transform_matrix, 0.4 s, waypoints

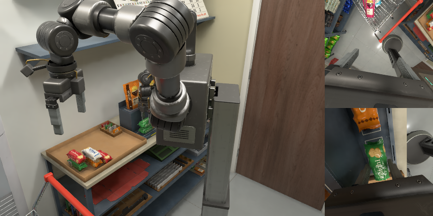R 355 -501 944, 0 0 -100, -89 46 0, 49. L 295 448 1474, 0 0 -100, 0 -100 0, 110. Base. Camera -71 1017 1822, 19 -87 -45, -98 -21 0
right matrix: -0.459 -0.888 -0.002 0.355 -0.888 0.459 -0.002 -0.501 0.003 0.001 -1.000 0.944; gripper: 0.049
left matrix: 1.000 0.001 0.000 0.295 0.001 -1.000 0.000 0.448 0.000 0.000 -1.000 1.474; gripper: 0.110
base: 0.000 0.000 0.000

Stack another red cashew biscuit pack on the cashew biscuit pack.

right matrix: -0.458 -0.889 -0.004 0.355 -0.889 0.458 -0.002 -0.502 0.003 0.003 -1.000 0.945; gripper: 0.066
left matrix: 1.000 0.001 -0.001 0.296 0.001 -1.000 0.000 0.448 -0.001 0.000 -1.000 1.474
base: 0.000 0.000 0.001
